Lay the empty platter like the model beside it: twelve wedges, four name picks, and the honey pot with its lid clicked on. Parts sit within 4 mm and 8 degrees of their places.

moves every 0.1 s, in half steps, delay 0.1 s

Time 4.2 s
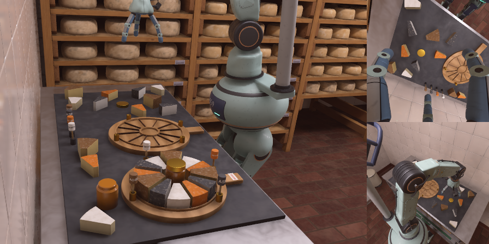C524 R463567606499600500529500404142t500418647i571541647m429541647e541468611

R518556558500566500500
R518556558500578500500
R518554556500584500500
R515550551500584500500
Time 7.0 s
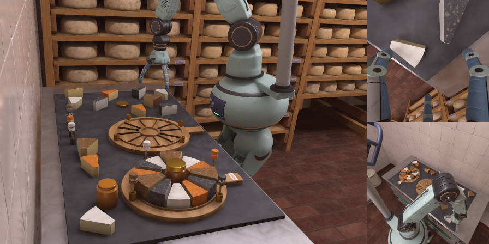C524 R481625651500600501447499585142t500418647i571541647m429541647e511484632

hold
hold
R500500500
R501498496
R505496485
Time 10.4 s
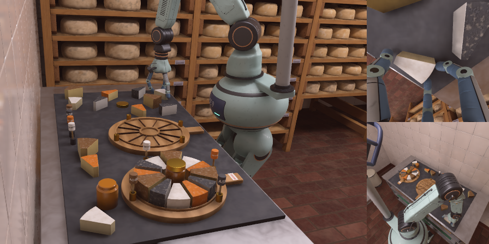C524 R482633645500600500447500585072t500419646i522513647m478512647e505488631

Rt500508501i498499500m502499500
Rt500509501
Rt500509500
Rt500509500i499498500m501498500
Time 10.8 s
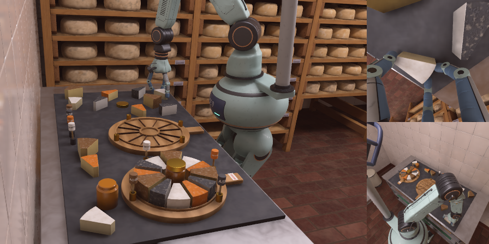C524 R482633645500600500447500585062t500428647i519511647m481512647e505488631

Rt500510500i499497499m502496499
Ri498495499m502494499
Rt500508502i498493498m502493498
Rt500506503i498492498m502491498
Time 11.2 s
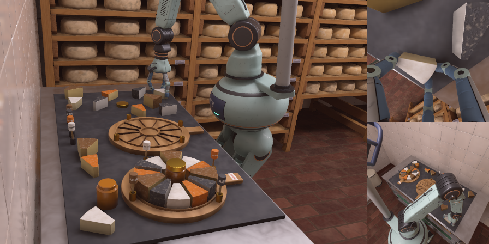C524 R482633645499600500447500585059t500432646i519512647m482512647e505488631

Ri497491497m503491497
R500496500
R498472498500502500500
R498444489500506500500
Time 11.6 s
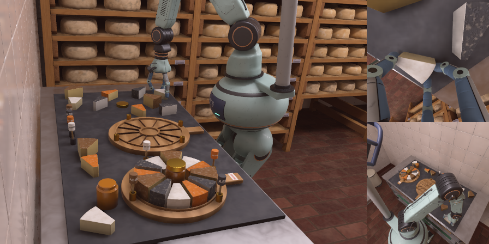C524 R482633645499600500447500585058t500430647i518509646m482509647e505488631

R489434461500514500500
R478438429500522498500
R479462403500528498500
R485486388500532500500
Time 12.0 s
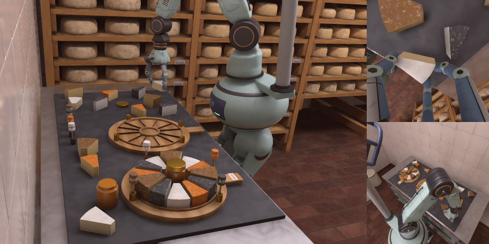C524 R480620637500600500456500590058t500429647i518509646m482509646e515480623

R493496381500536500500
R501496382498540500500
R507496379498544500500
R513498380498544500500
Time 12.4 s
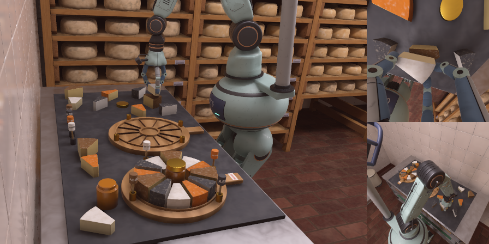C524 R478618612500600501481499598058t500429647i518509646m482509646e517478611

R521498384498544500500
R529496383498544500500
R537496385498544500500
R541498385498542500500
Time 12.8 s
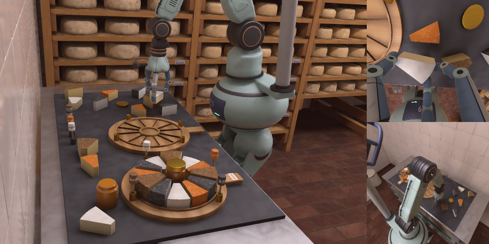C524 R483617586500600501514499599058t500429647i518509646m482509646e520478599

R536502387498536500500
R527508391498530500500
R516530422498520500500
R506550454498512500500
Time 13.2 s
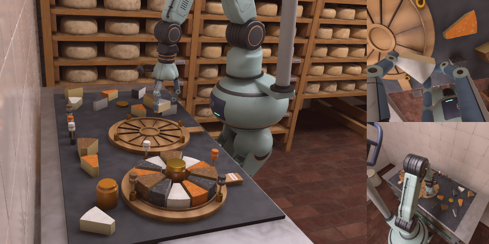C524 R491617562500600501540499592058t500429647i518509646m482509646e523479588

R502538480
hold
hold
hold
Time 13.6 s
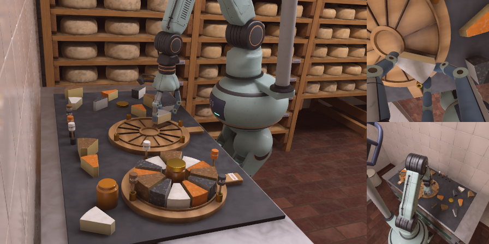C524 R491624556500600501545499589058t500429647i518509646m482509646e519484582

R501516504
R503530507498502502500
R501526504
R500512500
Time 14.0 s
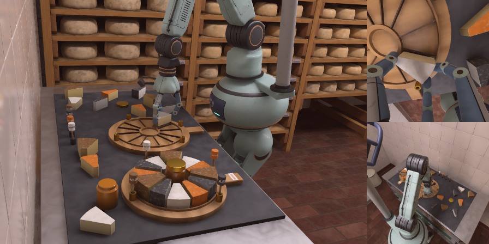C524 R492627557500600500545500589058t500429647i518509646m482509646e517486581

hold
R500500498
hold
hold
Rt500499501i505503500m495503500
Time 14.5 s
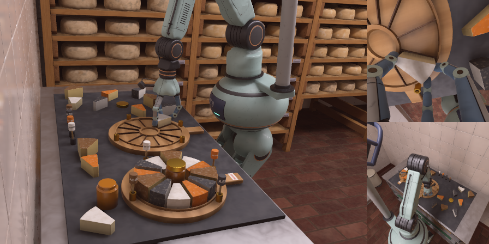C524 R492629556499600499546501589058t500429647i518509646m482509646e517487580

Rt500501501i504502499m496502499
Rt500502502i504502499m496502499
Rt500502502i505502499m495502499
Ri506502500m494502500
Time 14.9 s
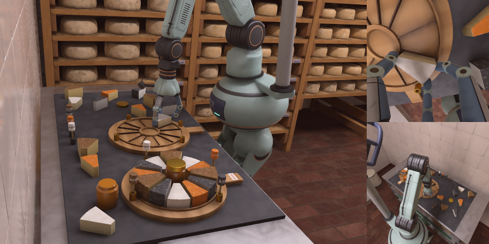C524 R492629556499600499546501589065t500428648i522511645m478512645e517487580

Rt500498500i505502501m495502501
Rt500493498i500500501m500500501
Rt500489497i497499501m503499501
Rt500491497
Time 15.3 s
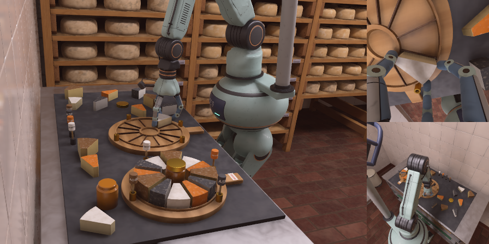C524 R492629556499600499546501589074t500424648i526513646m474513646e517487580

Rt500494498i498500500m502500500
Rt500499500
Ri499501500
R498496500
R495468503t500501500
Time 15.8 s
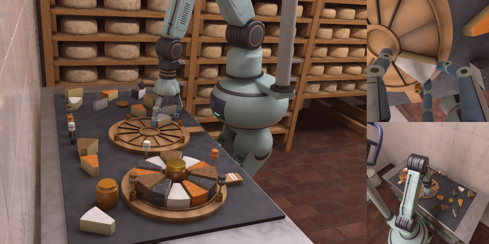C524 R492629556500600499546501589075t500417646i523513646m477513646e517487580

R486442512500504500500
R451450536500510500500
R414472562500514500500
R397490575500514498500
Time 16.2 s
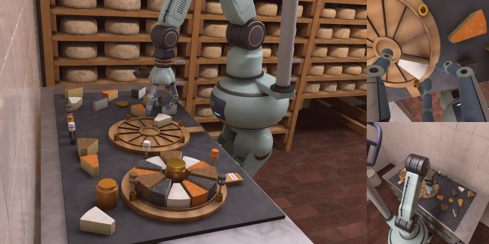C524 R485619562499600499550501587074t500418646i523513646m477513646e520482586

R395496577500512498500
R395498577502508500500
R395500577
R397500575
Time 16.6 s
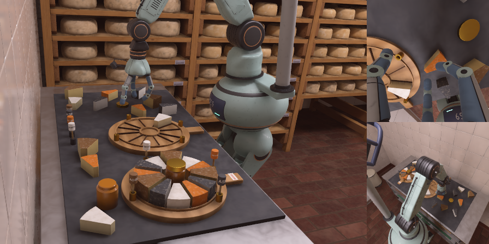C524 R461618578500600499556501583074t500418646i523513646m477513646e511485595

R397500575502496500500
R397500575502494500500
R397500575502494502500
R395498577500492502500
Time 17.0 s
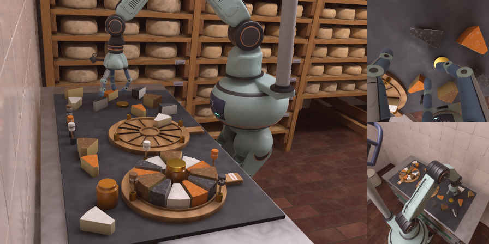C524 R438618594501600499554500584074t500418646i523513646m477513646e500493602

R397498575500490502500
R397500575502492502500
R397500575502492500500
R395500575502494500500
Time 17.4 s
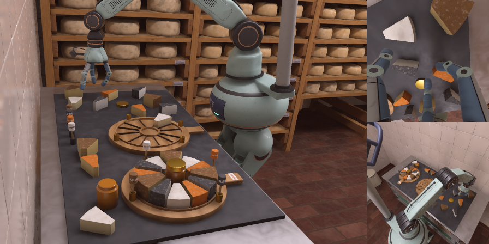C524 R415617611501600499549500587074t500418646i523513646m477513646e488505611

R400502574502494502500
R421518557
R449534538
R473526517
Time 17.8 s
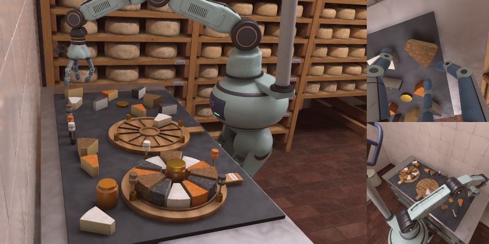C524 R396620625501600500545500589074t500418646i523513646m477513646e478526619

hold
hold
hold
R499518496
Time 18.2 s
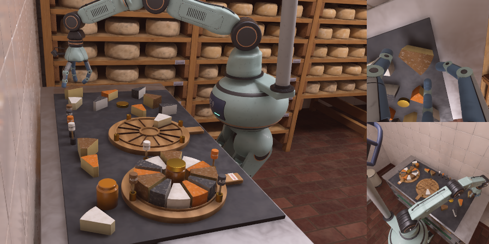C524 R394622626500600500545500589074t500418646i523513646m477513646e476532620

R499534494500500502500
R499536496
R498526498
R500516500
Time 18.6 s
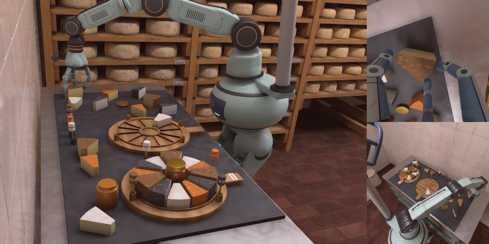C524 R394628625499600500545500589074t500418646i523513646m477513646e475535620

hold
hold
hold
Rt500506500i495497500m505498500
hold
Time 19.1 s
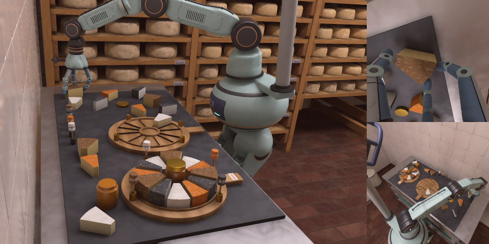C524 R394629625499600500545500589074t500418646i523513646m477513646e475536620

Rt500507501
Rt500509501m502499500
Rt500510501
Rt500509500
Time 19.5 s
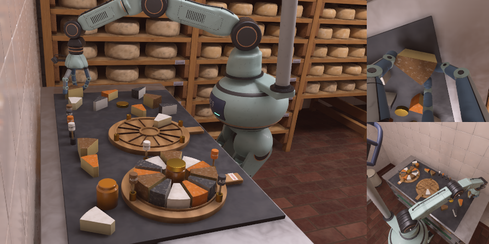C524 R394629625499600500545500589062t500427646i519511647m481511647e475536620

Rt500510500i499497500m501498500
Rt500510500i499495500m502496500
Rt500509501i498493499m502494499
Rt500508503i498492499m503492499
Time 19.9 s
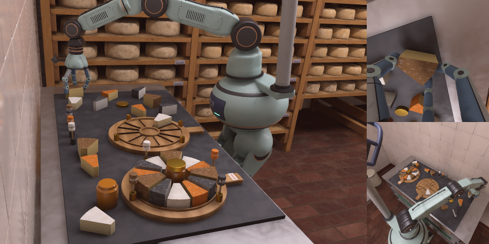C524 R394629625499600500545500589059t500432646i519512647m481512647e475536620

Rt500506504i497490498m503491498
hold
R500498500
R503474496
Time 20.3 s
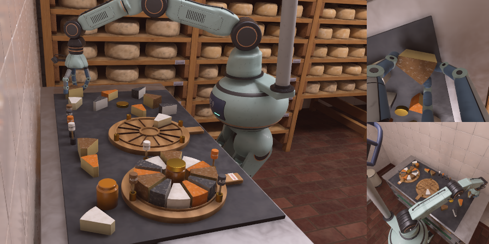C524 R394629625499600500545500589059t500430648i518510647m482510647e475536620

R510450492500498500500
R536444470500494500500
R564452446500490500500
R579466433500486500500
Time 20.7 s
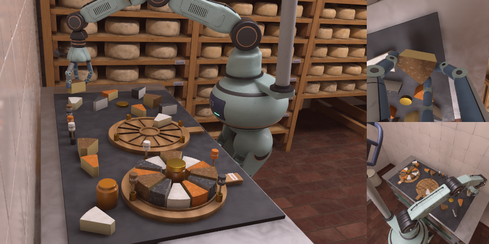C524 R399620621499600500543500590059t500429648i519509648m482509647e478526618

R588482428498482500500
R590490427498480498500
R588490426500480498500
R591490425500478498500
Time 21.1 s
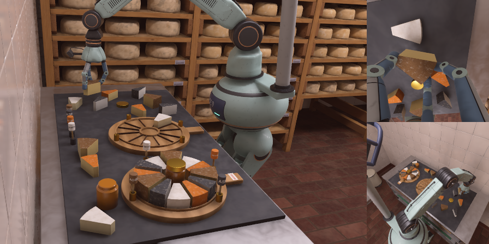C524 R419616605499600500530500595059t500429648i519509648m482509647e488506610

R591490425498478498500
R588490426498478498500
R588490426500478498500
R591490425500478498500
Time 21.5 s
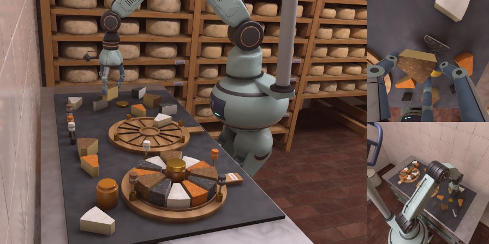C524 R439614589499600500513500599059t500429648i519509648m482509647e499494602

R591490425498478498500
R588490426498480500500
R591490425498482500500
R590490427498484498500
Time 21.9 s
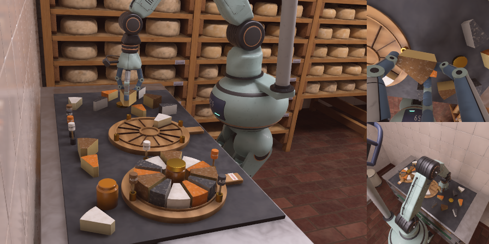C524 R459612573499600500497500600059t500429648i519509648m482509647e510485595

R586494428500486498500
R565512444500490498500
R543530463498494498500
R521524483
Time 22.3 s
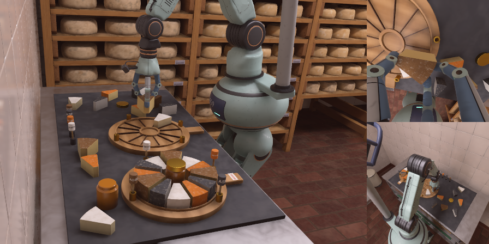C524 R475613560499600500488499599059t500429648i519509648m482509647e519482589

R505508495
hold
hold
R502520502500500502500
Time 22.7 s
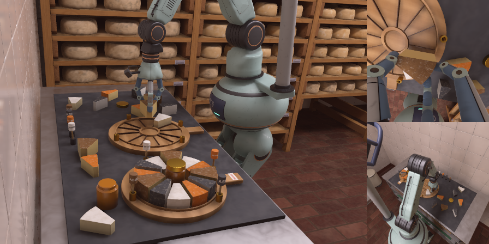C524 R477616558500600500488500599059t500429648i519509648m482509647e518483587

R501540504
R501542504
R502534502
R502520500
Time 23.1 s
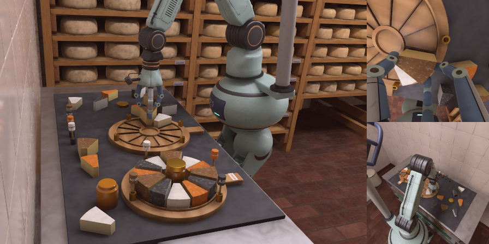C524 R477623559499600500488500599059t500429648i519509648m482509647e514486585

R500510498
hold
hold
Rt500492498i504503500m495503500
Rt500494499i505503500m496502499
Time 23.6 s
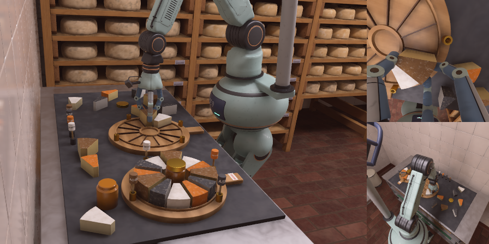C524 R477625559499600500488500599059t500429648i518509648m482509647e513488584

Rt500493498i504502499m496502499
R500502500t500496499i503502500m496503500
Rt500497500i501501500m498502501
Rm499501500
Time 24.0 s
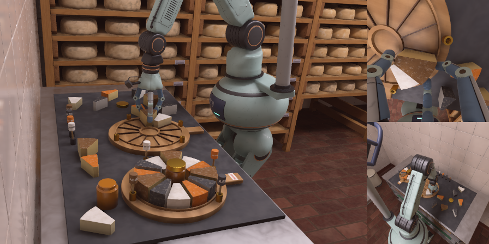C524 R477625559499600500488500599071t500421646i523512647m477512647e512488584

Rt500498500
Rt500497499i500501499
hold
Rt500499500
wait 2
R496468501
R484442507
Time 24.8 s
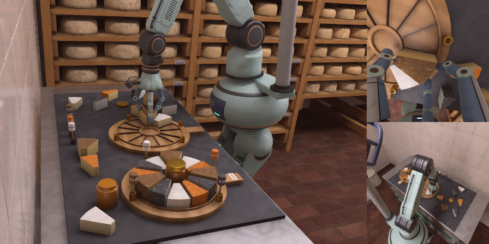C524 R477625559499600500488500599074t500418646i523513646m477513647e512488584

R448450527
R412478547
R395498556
R388504557500498500500
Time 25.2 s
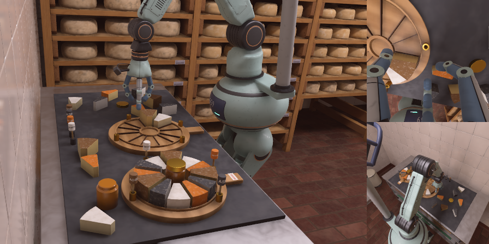C524 R463616566499600499488501599074t500418646i523513646m477513647e513485590

R391506556
R390506558502498500500
R390508558502498500500
R390508558500498502500
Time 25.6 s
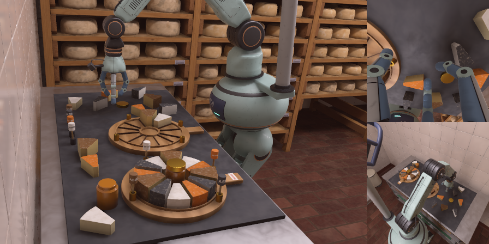C524 R439617578500600500486500599074t500418646i523513646m477513647e500494595

R390508558500498502500
R390506558
R388506557502498502500
R395510554
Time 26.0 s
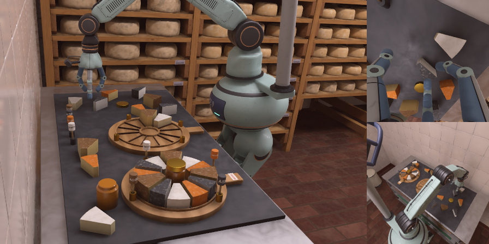C524 R414618591500600499485501599074t500418646i523513646m477513647e488508601

R419526543500498502500
R446538527
R474526512
hold
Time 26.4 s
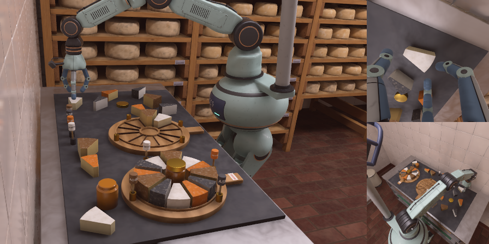C524 R399624599500600499483501599074t500418646i523513646m477513647e478526606

hold
hold
R500520500502500500500
R502538500
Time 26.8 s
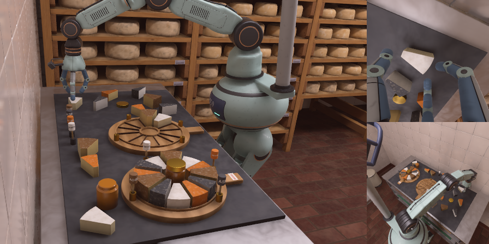C524 R398624599499600500483500599074t500418646i523513646m477513647e478528606

R502538500
R500530500
R500516500
hold
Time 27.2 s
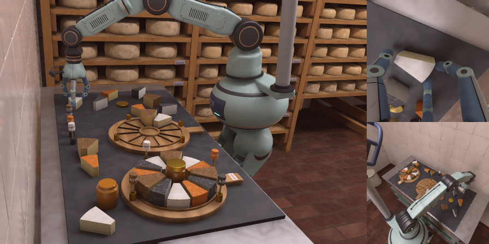C524 R398632599500600500483500599074t500418646i523513646m477513647e476532606

R500500500
hold
Rt500505500i495497500m505498500
hold
Rt500506500
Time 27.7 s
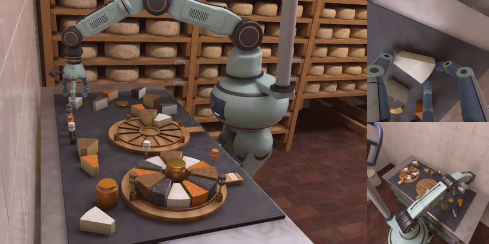C524 R398632599499600500483500599072t500419646i522513646m477512647e476532606

Rt500508501m502499500
Rt500509501
Rt500510500
Rt500510500m501499500
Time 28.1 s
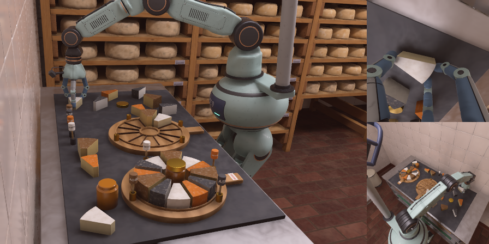C524 R398632599499600500483500599061t500427646i518511646m481511647e476532606

Rt500511500i500497500m501497499
Rt500510501i499495500m502495499
Rt500508503i499493500m502493499
Rt500506503i499491499m502491498
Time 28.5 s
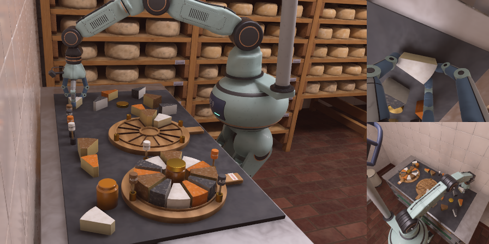C524 R398632599499600500483500599059t500433646i519513647m482513647e476532606

Rt500506503i499490498m502490498
hold
R500496498
R503474496
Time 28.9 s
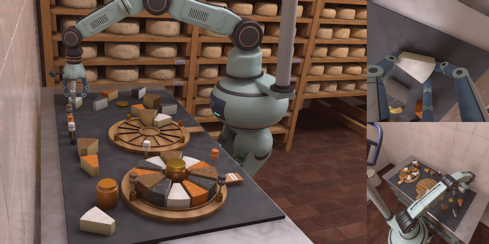C524 R398632599499600500483499599058t500430647i519509647m482509647e476532606

R510450492500498500500
R535440474500492500500
R563446452500486500500
R580462439500480500500
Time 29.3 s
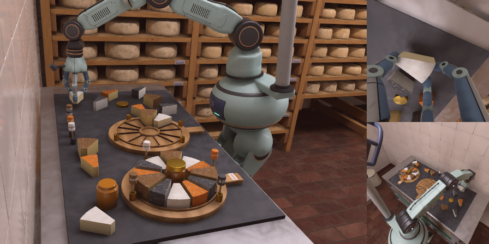C524 R402624596499600500481500598058t500429647i519508647m482509647e480523604

R589476433500476498500
R591482431500474498500
R589482433498474498500
R591482433498474498500
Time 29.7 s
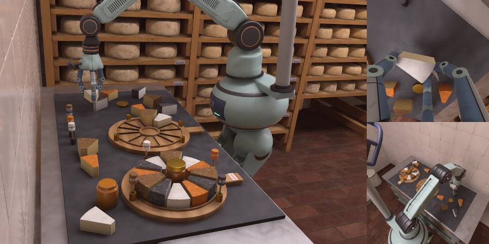C524 R421617582499600501464499593058t500429647i519508647m482509647e491505597

R589484433500474498500
R591482431500474498500
R592482429500474498500
R592482429498478498500
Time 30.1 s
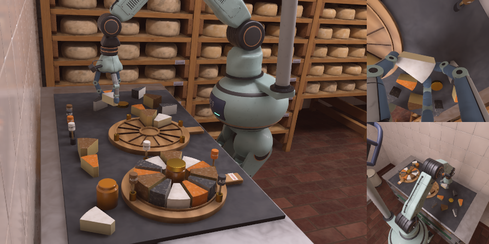C524 R441614567499600501446499584058t500429647i519508647m482509647e502494591

R589488434498482498500
R568508451500488500500
R544524467500492500500
R519522483
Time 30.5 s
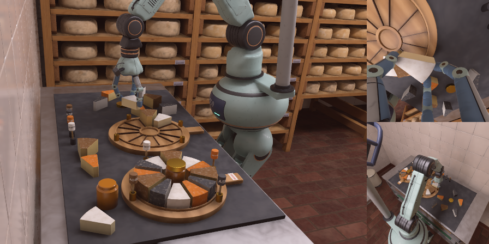C524 R460612554499600501435499576058t500429647i519508647m482509647e511488585

R505508495
R500500500498500498500
hold
hold
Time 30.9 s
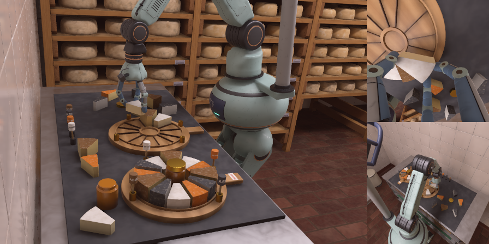C524 R463615552500600500434500575058t500429647i519508647m482509647e511489584

R501520504498502502500
R503540509498504502500
R503556507
R502558502
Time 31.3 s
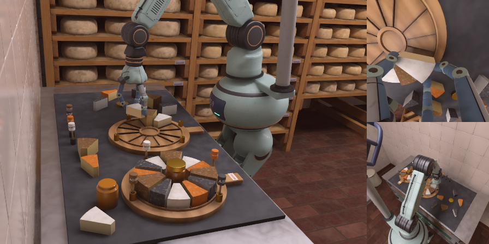C524 R463620553499600499435500576058t500429647i519508647m482509647e509491583

R500540500
R502518498
R502504498
hold
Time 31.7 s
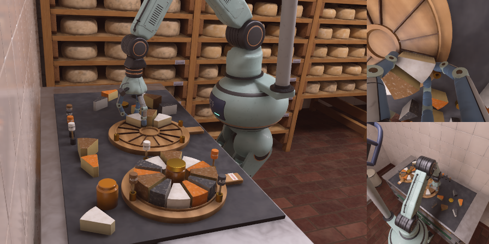C524 R463628553499600499435500576058t500429647i519508647m482509647e505496581

hold
Rt500497500i504502499m496503499
Rm496502499
Ri504502499m496502499
Rt500498500i506503500m494503500
